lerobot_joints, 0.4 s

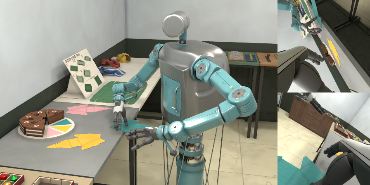R joints 23 41 -38 122 57 -53 -1, 394 -78 825, -5 32 -95, 62 75 22, 96, tips 22 -7 124, 21 106 124, 4 106 125. L joints 39 84 -62 114 10 20 -23, 487 292 914, 92 -19 -35, 20 98 0, 96, tips 15 12 123, 21 -106 124, 4 -106 125. Torso joints 271. Base. Camera 990 1576 1598, -37 -88 -31, -92 39 0
{"right_j1.pos": 23.5, "right_j2.pos": 41.2, "right_j3.pos": -38.3, "right_j4.pos": 121.8, "right_j5.pos": 57.0, "right_j6.pos": -53.1, "right_j7.pos": -1.1, "right_grip.pos": 100, "right_thumb_x.pos": 21.9, "right_thumb_y.pos": -7.1, "right_thumb_z.pos": 123.8, "right_index_x.pos": 21.2, "right_index_y.pos": 105.8, "right_index_z.pos": 124.2, "right_middle_x.pos": 4.0, "right_middle_y.pos": 106.5, "right_middle_z.pos": 125.2, "left_j1.pos": 38.6, "left_j2.pos": 84.5, "left_j3.pos": -61.9, "left_j4.pos": 113.7, "left_j5.pos": 10.4, "left_j6.pos": 20.2, "left_j7.pos": -23.5, "left_grip.pos": 100, "left_thumb_x.pos": 15.2, "left_thumb_y.pos": 12.0, "left_thumb_z.pos": 123.1, "left_index_x.pos": 21.2, "left_index_y.pos": -105.7, "left_index_z.pos": 124.2, "left_middle_x.pos": 4.1, "left_middle_y.pos": -106.2, "left_middle_z.pos": 125.3, "t1.pos": 271.5, "forward.pos": 0.0, "left.pos": 0.0, "turn_left.pos": 0.0}

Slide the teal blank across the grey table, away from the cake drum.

{"right_j1.pos": 21.0, "right_j2.pos": 41.0, "right_j3.pos": -37.5, "right_j4.pos": 121.2, "right_j5.pos": 55.7, "right_j6.pos": -50.3, "right_j7.pos": -0.4, "right_grip.pos": 100, "right_thumb_x.pos": 16.4, "right_thumb_y.pos": -7.1, "right_thumb_z.pos": 123.2, "right_index_x.pos": 21.2, "right_index_y.pos": 105.6, "right_index_z.pos": 124.3, "right_middle_x.pos": 4.0, "right_middle_y.pos": 106.3, "right_middle_z.pos": 125.3, "left_j1.pos": 38.7, "left_j2.pos": 84.4, "left_j3.pos": -62.0, "left_j4.pos": 113.6, "left_j5.pos": 10.2, "left_j6.pos": 20.2, "left_j7.pos": -23.2, "left_grip.pos": 100, "left_thumb_x.pos": 15.2, "left_thumb_y.pos": 11.9, "left_thumb_z.pos": 123.1, "left_index_x.pos": 21.2, "left_index_y.pos": -105.6, "left_index_z.pos": 124.3, "left_middle_x.pos": 4.1, "left_middle_y.pos": -106.1, "left_middle_z.pos": 125.3, "t1.pos": 271.1, "forward.pos": 0.1, "left.pos": 0.3, "turn_left.pos": 0.0}
